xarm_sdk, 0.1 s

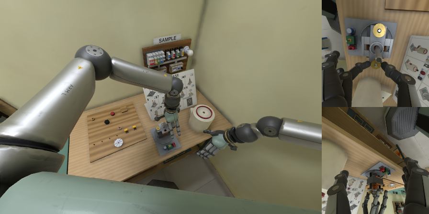R 400 -207 948, 11 46 -88, -97 25 1, 126, tips 0 -76 145, 23 74 147, 0 74 147, -23 74 146. L 495 -4 959, 0 0 -100, 87 50 0, 24, tips 0 22 145, 23 -86 140, 0 -19 146, -23 -85 142. Base. Head 7 51. Camera 131 7 1573, 62 7 -78, 11 -99 0
right.set_servo_cartesian([399.9, -207.0, 947.5, 179.6, 28.3, -104.7])
right.set_gripper_position(850)
right.move_thumb(0.0, -75.5, 144.7)
right.move_index(23.0, 73.9, 146.6)
right.move_middle(0.0, 73.7, 146.6)
right.move_ring(-23.0, 74.1, 146.3)
left.set_servo_cartesian([494.9, -4.2, 958.8, 179.7, 0.1, 119.8])
left.set_gripper_position(159)
left.move_thumb(0.0, 22.3, 144.9)
left.move_index(23.0, -86.5, 140.3)
left.move_middle(0.0, -18.9, 146.3)
left.move_ring(-23.0, -85.1, 142.4)
base.move(0.0, 0.0, 0.0)
head.move(6.6, 51.0)

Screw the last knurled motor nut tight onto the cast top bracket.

right.set_servo_cartesian([399.9, -207.2, 947.3, 179.6, 28.2, -104.7])
right.move_thumb(0.0, -75.9, 144.5)
right.move_index(23.0, 74.4, 146.7)
right.move_middle(0.0, 74.5, 146.3)
right.move_ring(-23.0, 73.6, 146.2)
left.set_servo_cartesian([494.7, -3.4, 958.0, 179.7, 0.0, 145.3])
left.set_gripper_position(167)
left.move_thumb(0.0, 23.2, 144.8)
left.move_index(23.0, -86.8, 140.1)
left.move_middle(0.0, -18.4, 146.3)
left.move_ring(-23.0, -92.1, 138.5)
